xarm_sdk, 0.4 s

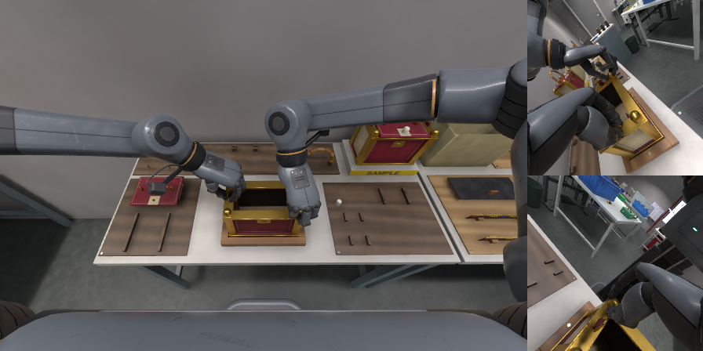R 355 -91 928, 0 0 -100, -96 -27 0, 11, tips 16 34 122, 25 61 124, 6 62 124, -13 40 60. L 393 87 927, 0 0 -100, 0 100 0, 0, tips 17 -37 123, 24 -52 124, 6 -53 124, -14 -43 56. Base. Head 0 55. Camera 121 0 1405, 57 0 -82, 0 -100 0
right.set_servo_cartesian([354.7, -91.3, 928.0, 179.9, 0.0, -74.0])
right.set_gripper_position(97)
right.move_thumb(16.1, 33.9, 122.4)
right.move_index(24.8, 61.1, 123.9)
right.move_middle(5.6, 61.7, 123.5)
right.move_ring(-13.3, 40.4, 59.6)
left.set_servo_cartesian([392.8, 87.3, 926.7, -179.7, 0.3, -180.0])
left.set_gripper_position(0)
left.move_thumb(16.9, -37.4, 122.6)
left.move_index(24.0, -52.4, 123.7)
left.move_middle(5.6, -53.2, 124.2)
left.move_ring(-13.6, -43.2, 56.0)
base.move(0.0, 0.0, 0.0)
head.move(0.0, 55.0)

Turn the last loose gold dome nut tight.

right.set_servo_cartesian([354.2, -94.6, 927.9, 179.8, 0.3, -122.1])
right.set_gripper_position(0)
right.move_thumb(19.4, 54.4, 114.6)
right.move_index(23.8, 50.1, 119.9)
right.move_middle(5.6, 52.8, 119.6)
right.move_ring(-13.3, 41.4, 57.6)
left.set_servo_cartesian([393.9, 88.4, 921.8, -179.9, 0.1, -179.7])
left.move_thumb(25.2, -74.4, 102.5)
left.move_index(22.0, -30.7, 111.8)
left.move_middle(5.6, -34.7, 113.9)
left.move_ring(-13.5, -43.2, 56.0)
head.move(0.1, 55.0)
